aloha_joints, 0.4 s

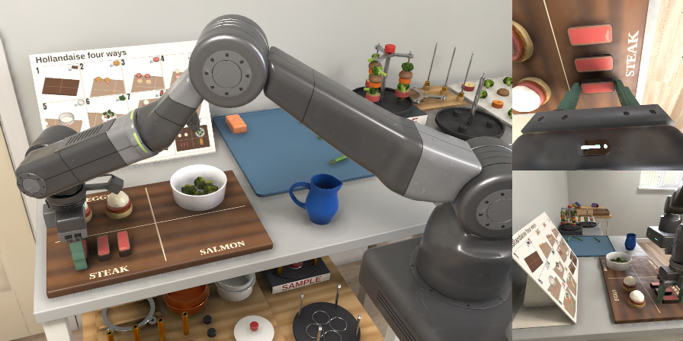R joints -67 72 44 0 64 158, 390 618 34, 0 0 -100, -100 1 0, 66. Torso joints 517. Base. Camera -384 551 696, 78 -30 -55, -34 -94 3
[-1.172, 1.251, 0.768, 0.002, 1.123, 2.753, 0.60, 0.517, 0.000, 0.000, 0.000]

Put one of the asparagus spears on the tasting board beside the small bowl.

[-1.171, 1.246, 0.774, 0.002, 1.121, 2.753, 0.60, 0.517, 0.000, 0.000, 0.000]
